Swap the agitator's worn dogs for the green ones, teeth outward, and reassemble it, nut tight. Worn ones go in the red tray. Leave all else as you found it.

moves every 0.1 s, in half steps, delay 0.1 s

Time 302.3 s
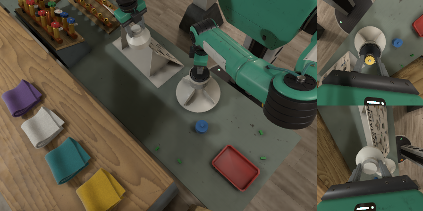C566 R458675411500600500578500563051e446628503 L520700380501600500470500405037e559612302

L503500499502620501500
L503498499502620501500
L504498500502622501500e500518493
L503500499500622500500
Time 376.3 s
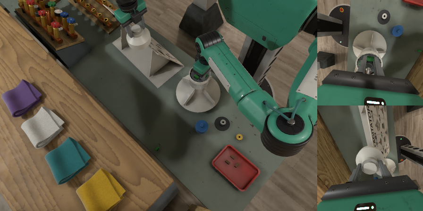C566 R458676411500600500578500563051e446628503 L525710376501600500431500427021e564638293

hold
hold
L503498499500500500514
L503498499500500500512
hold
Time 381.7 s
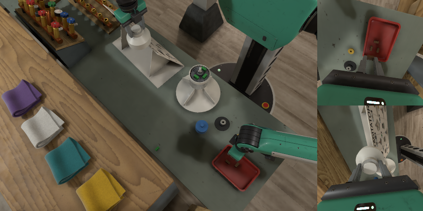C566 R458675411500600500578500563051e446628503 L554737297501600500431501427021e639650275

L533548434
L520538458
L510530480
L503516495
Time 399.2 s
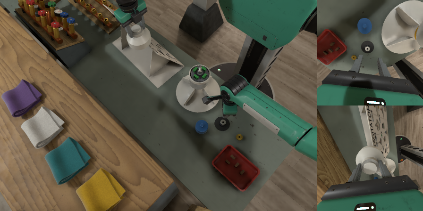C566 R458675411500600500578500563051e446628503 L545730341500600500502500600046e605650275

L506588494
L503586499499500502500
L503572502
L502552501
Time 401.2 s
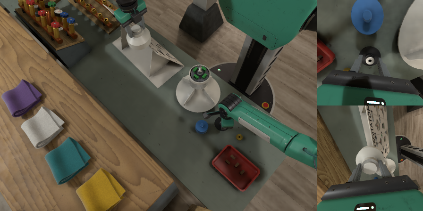C566 R458675411500600500578500563051e446628503 L546760339500600500501500600046e606667278

hold
hold
L502498501500500500460
L502498501500500500460
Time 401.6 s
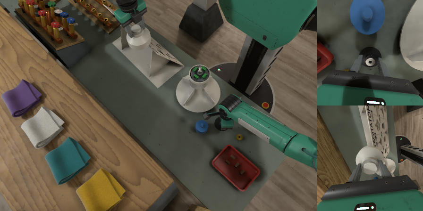C566 R458675411500600500578500563051e446628503 L546761339500600500501500600046e606668278

L502498501500500500460
L502498501500500500490
L502498501500500500490
L502498501500500500490
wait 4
L503468499
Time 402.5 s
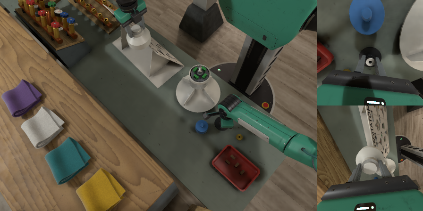C566 R458675411500600500578500563051e446628503 L546761339500600500501500600029e606668278

L501438498
L500418500
L502412501
L502408501
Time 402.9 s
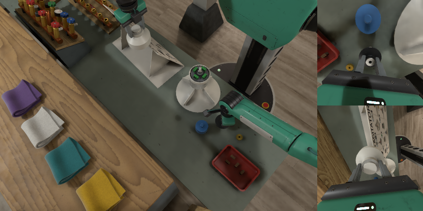C566 R458675411500600500578500563051e446628503 L546750339500600500501500600029e607662276

L501408503500500500500
L494410513
L485410526e472450499
L471408545e441450507
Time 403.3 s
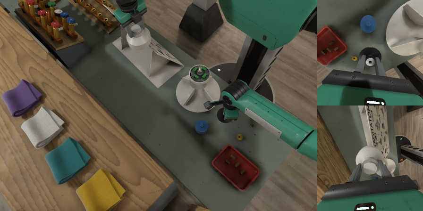C566 R458675411500600500578500563051e446628503 L545730340500600500501500600029e608652275

L461406563e419452514
L457406570e410450525
L454406571
L455406569
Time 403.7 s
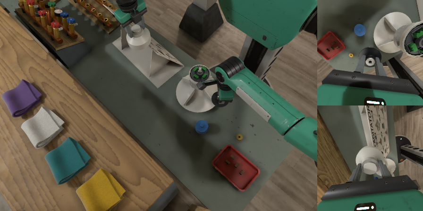C566 R458675411500600501578500563051e446628503 L538710352500600500501500600029e592641278

L456410572
L454432575
L453456577
L458480568
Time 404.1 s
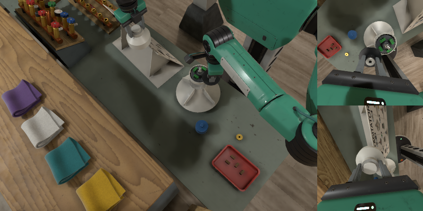C566 R458675411500600500578500563051e446628503 L528692368500600500501500600029e574630287

L467494555
L483510534e465502525
L495518516
L502514504
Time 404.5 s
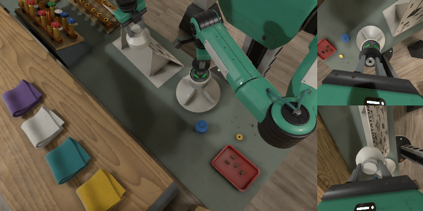C566 R458675411500600500578500563051e446628503 L520691380501600500501500600029e561629296

L503506499
hold
hold
L503510499
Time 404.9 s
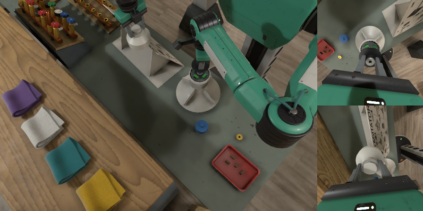C566 R458675411500600500578500563051e446627503 L520693380500600500501500600029e560630296

L503522499
L503526499
L503524499
L504522500
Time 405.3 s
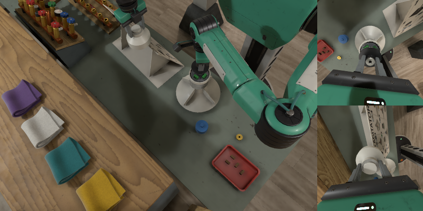C566 R458675411500600500578500563051e446627503 L520697380500600500501500600029e560632296

L504520500
L504516500
L504512500
L504516500
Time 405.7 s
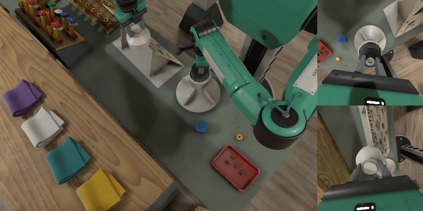C566 R458675411500600500578500563051e446627503 L520702380500600500501500600029e559635296

L504520500
L502520501
L502516501
hold
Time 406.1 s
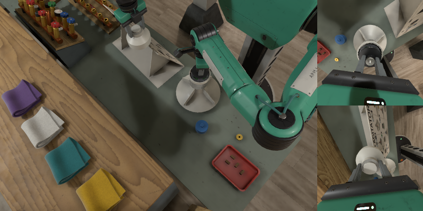C566 R458675411500600500578500563051e446627503 L520706380500600500501500600029e559638296

hold
hold
L503500499500500500517
hold
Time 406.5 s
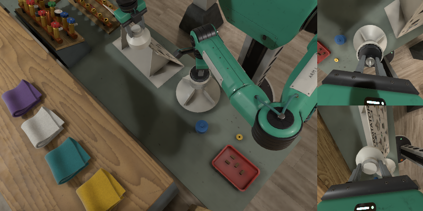C566 R458675411500600500578500563051e446627503 L520707380500600500501500600032e559638297

hold
hold
L503492502
L503468502
L503444499
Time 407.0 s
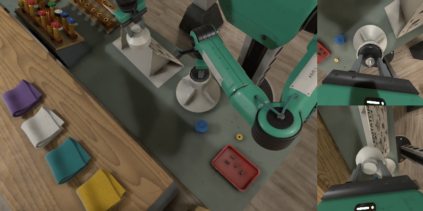C566 R458675411500600500578500563051e446627503 L520706380500600500501500600046e559638297

L506430494
L513430487500498500500
L525450469500486500500
L540476450500474500500e560478463
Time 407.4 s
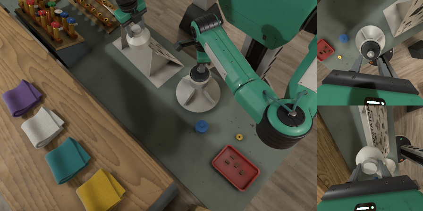C566 R458675411500600500578500563051e446627503 L521693379500600500501500600046e561630295

L552508434500464500500e576498452
L557536427500458500500
L556564429500456500500
L553582432500456500500
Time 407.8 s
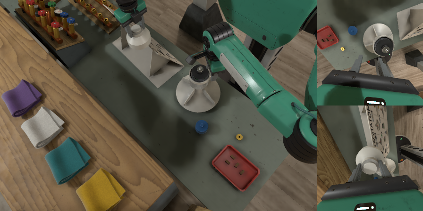C566 R458675411500600500578500563051e446627503 L530694366500600500476500597046e577630285

L554588435500454500500
L555590433498452499500
Re499500494 L554590435498454499500e592550476
L552592434500454500500e596548481
